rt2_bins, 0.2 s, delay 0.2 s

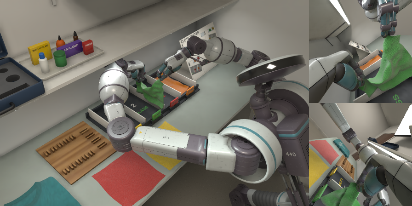R 701 -4 268, 40 37 -84, -3 92 39, 0, tips 20 45 152, 26 58 153, 7 59 154. L 863 8 184, 6 -29 -96, -4 96 -29, 0, tips 22 -51 153, 31 -66 155, 6 -61 154. Base. Camera -143 965 1131, 53 -57 -63, -72 -69 2

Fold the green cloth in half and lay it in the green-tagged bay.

0 109 119 127 123 134 130 255 128 128 128 128 128 128 128 128 128 110 121 129 128 128 128 255 128 128 128 128 128 128 128 128 128 128 128 128
